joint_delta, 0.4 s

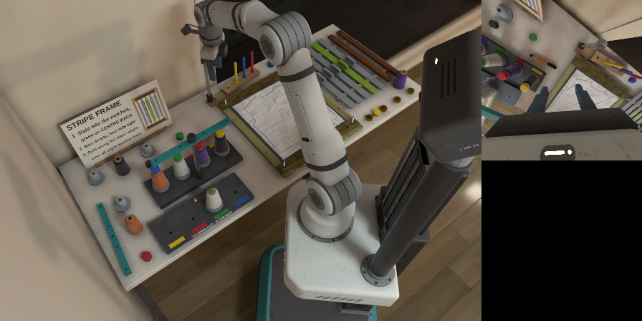R joints 50 30 86 0 64 -40, 434 -447 1065, -1 0 -100, -18 -98 0, 54. Torso joints 520. Base. Camera 213 562 1998, 9 -57 -82, -99 -10 -4

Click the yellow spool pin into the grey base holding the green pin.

R500498499500503500500 T456 B500500500
